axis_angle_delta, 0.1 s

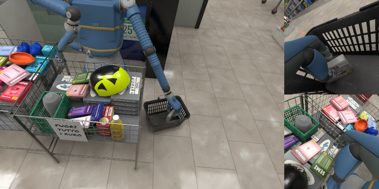R 683 10 870, -2 33 -94, 19 -93 -32, 154, tips 27 -29 189, 37 180 191, 7 180 193, -22 181 186. L 537 830 121, 1 2 -100, -57 -82 -2, 30, tips 26 -48 197, 37 -103 199, 7 -104 199, -22 -104 193. Camera 1582 468 1644, -64 1 -77, -6 100 6

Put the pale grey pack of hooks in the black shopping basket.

right position: 0.0 0.0 0.0; thumb: -0.1 0.0 0.0; index: 0.0 0.0 0.0; middle: 0.0 -0.1 0.0; ring: 0.0 0.0 0.0
left position: 0.0 0.0 0.0; gripper: 2.8; thumb: -0.1 0.1 0.0; index: 0.0 -0.1 0.0; middle: 0.0 -0.1 0.0; ring: 0.0 0.0 0.0
